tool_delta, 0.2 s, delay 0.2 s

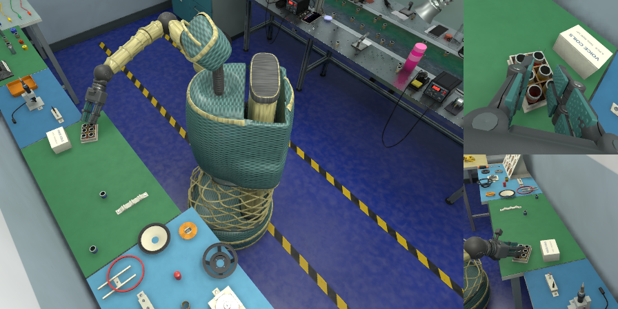R -685 1120 1017, -29 56 -77, -94 -1 35, 30. Camera 1987, 1 81 59, 100 -1 0

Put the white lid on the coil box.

R537518504515496488538
